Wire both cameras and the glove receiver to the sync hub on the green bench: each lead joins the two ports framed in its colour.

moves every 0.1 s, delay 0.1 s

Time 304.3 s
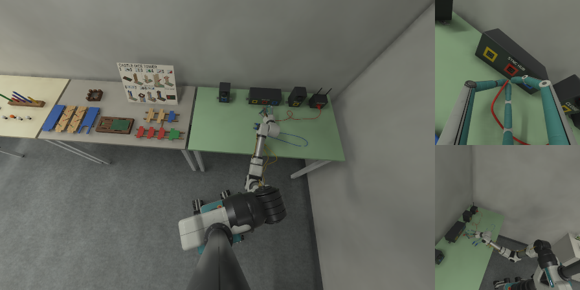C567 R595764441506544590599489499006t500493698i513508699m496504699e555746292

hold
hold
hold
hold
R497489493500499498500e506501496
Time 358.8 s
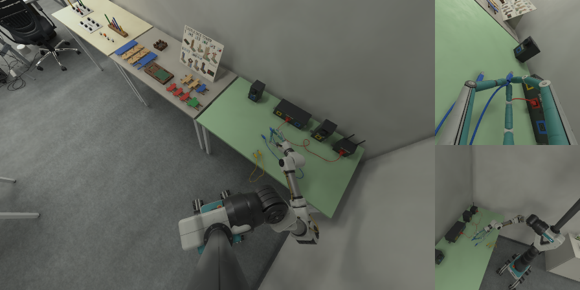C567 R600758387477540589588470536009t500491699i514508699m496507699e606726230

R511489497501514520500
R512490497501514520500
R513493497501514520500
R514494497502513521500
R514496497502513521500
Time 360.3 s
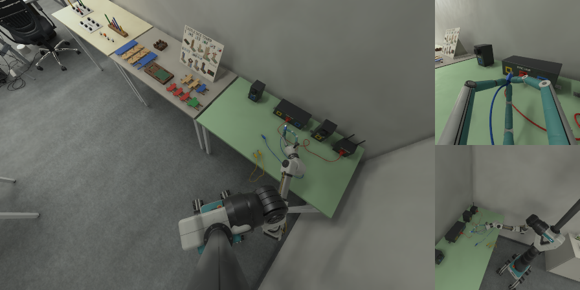C567 R620753385501522598583554487009t500491699i514508699m496507699e575745234

R518507501506511522500
R518508502506510522500
R518509503507510521500
R517510504507510521500
R517511505507510521500
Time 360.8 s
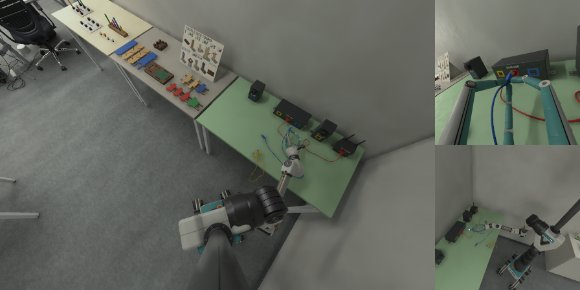C567 R629756386509516598561578482009t500491699i514508699m496507699e568748240

R516512506507509521500
R517513507508509521500
R516514509508508521500
R514514509508508519500
R511512509507506516500
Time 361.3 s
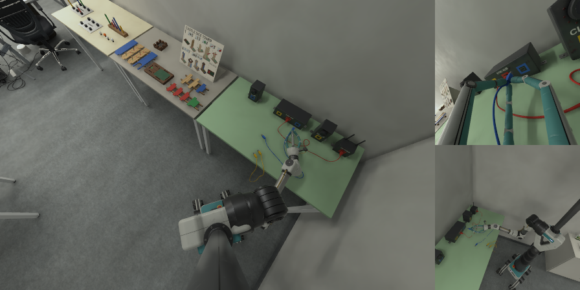C567 R636761389518509598532593485009t500491699i514508699m496507699e563751247

R507510507505505511500
R505506505503503507500
R502503502502502504500
R501500501
R500499500
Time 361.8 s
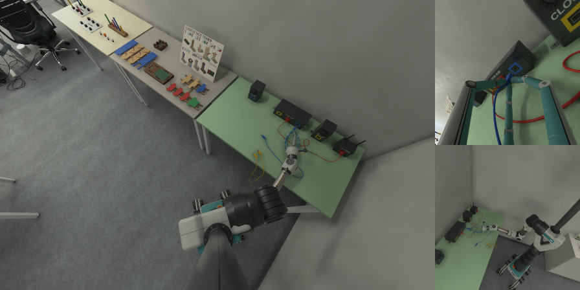C567 R640765392523506597516598490009t500491699i514508699m496507699e562751252

R500499499500500501500
hold
R499498499
hold
hold
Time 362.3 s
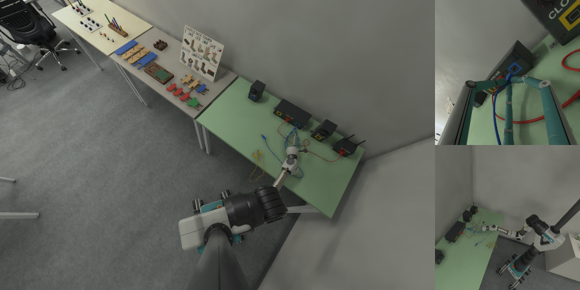C567 R640765392523506597514599491009t500491699i514508699m496507699e562751253

hold
hold
hold
hold
R500498498
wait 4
R504499502500499499500
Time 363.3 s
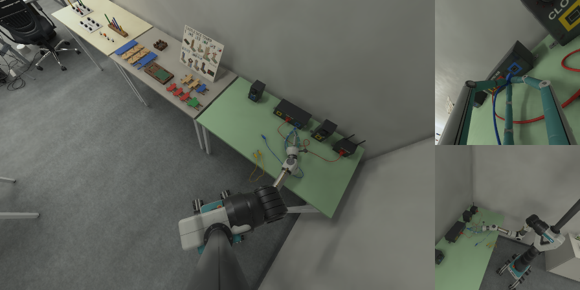C567 R640765392523506597514599491009t500491699i514508699m496507699e562751253

R508501505
R511502506500498499500
R511502506501498499500e523495505
R509501505e520496504
R506500505500498499500
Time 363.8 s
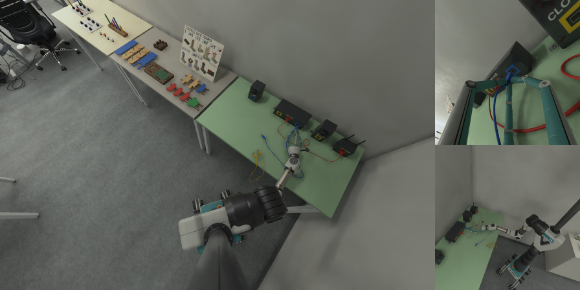C567 R644766394521505598516598491009t500491699i514508699m496507699e567750254

R503501505
R501500505
R499500504500500500500
R499500504
R499500504
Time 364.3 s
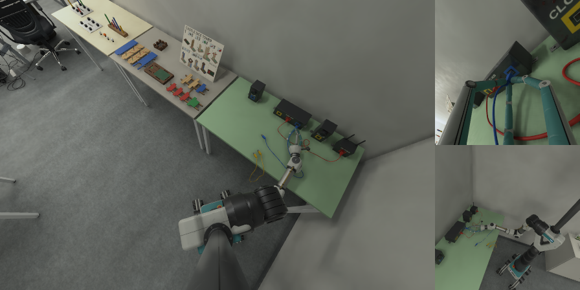C567 R645767396520505598516598491009t500491699i514508699m496507699e570750255

R499500505
R499500505
R499500505
hold
R500499503
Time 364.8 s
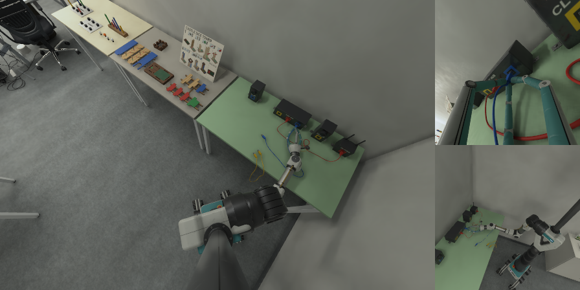C567 R645767398520506598516598491009t500491699i514508699m495507699e571749257

R501499502501502500500
R501499502501504499500
R501499502501508499500
R500498503501511499500
R499498504501513500500
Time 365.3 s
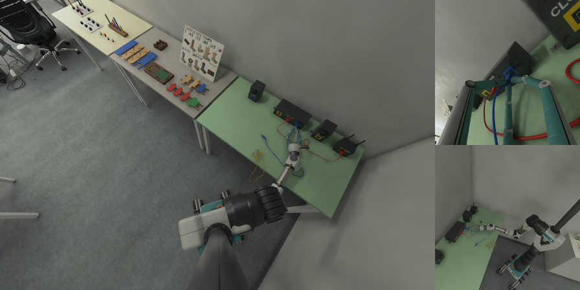C567 R646767399524506597516598490009t500491699i514508699m494506699e569750259

R498498503501514500500m505495498
R497498503501515499500
R497498502501515499500
R497498502501515499500
R497498502501515499500
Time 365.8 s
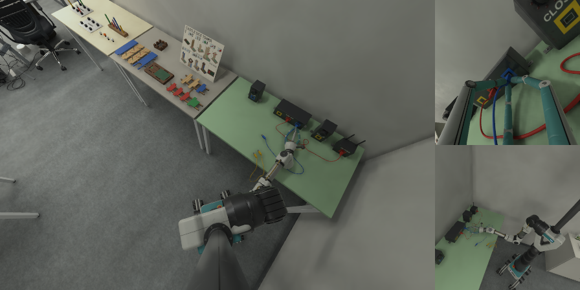C567 R647767399541506591514598487010t500491699i514508699m494506699e552752268

hold
hold
hold
R501498500501502500500
hold
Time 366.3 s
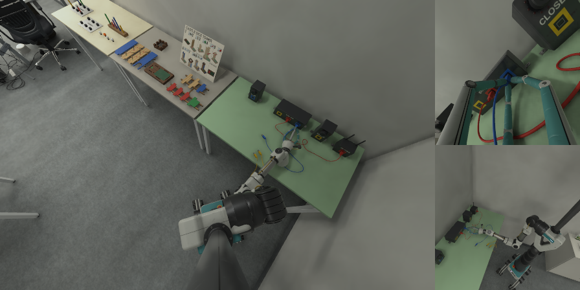C567 R647767399550506586513598486009t500491699i514508699m494506699e541751277

hold
hold
hold
Rt500515496m513489493
Rm514485492
Rm513483492
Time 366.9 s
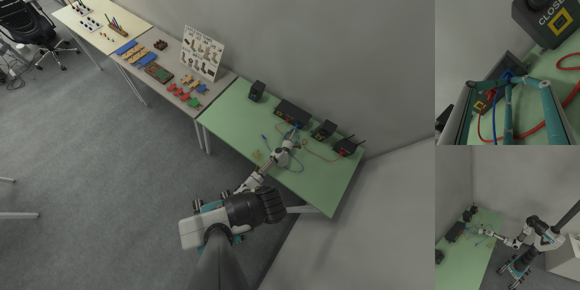C567 R647767399551506586512598486008t500493699i513508699m495507698e540751278

Rm511480492
Rm510478492
hold
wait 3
R502498502m514486492
R503498504m517482490
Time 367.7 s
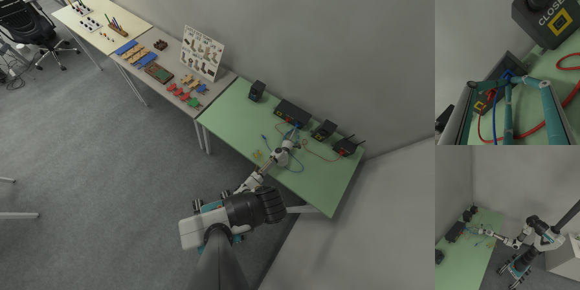C567 R647767399551506586512598486008t500493700i513508699m495506698e540751278

R505498505m516480490
R506498506m514477490
R507498507m513474489
R508497508m512474489
R509497509
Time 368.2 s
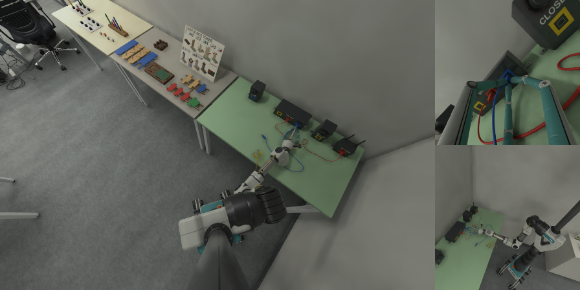C567 R648767401551506586512598486008t500492700i513508699m495505698e541750279

R508497509
Rm510490496
Rm516485492
Rm516482491
Rm515480490
